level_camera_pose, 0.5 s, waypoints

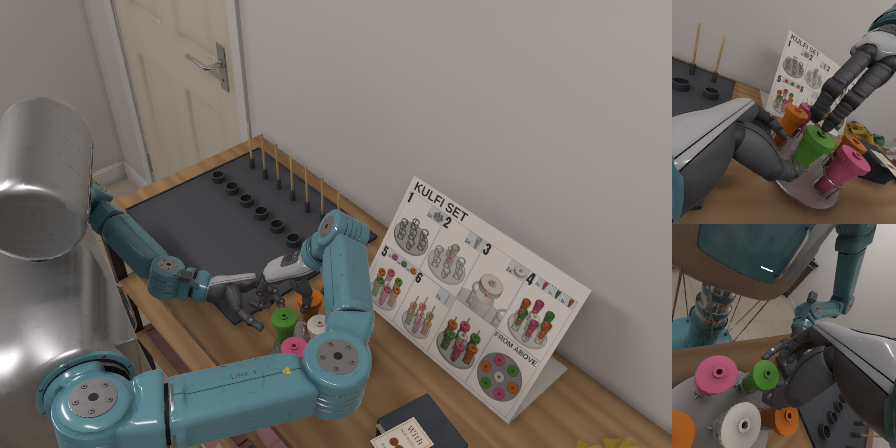R -90 932 809, -1 100 1, -96 -1 26, 56, tips 15 11 124, 21 82 125, 4 83 125. L -127 999 837, 68 34 -65, -69 0 -72, 29, tips 15 -17 125, 15 -78 126, 6 -43 74. Base. Camera 1083, 0 67 74, 100 -1 0
R478733452499600501404499526056t500500500i500500500m500500500 L468750459568534435431500428029t500500500i500500500m500500500 B500500500

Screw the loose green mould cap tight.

R476733451500600500400500491057t500499500i501500500 L468750459567534434430500429029
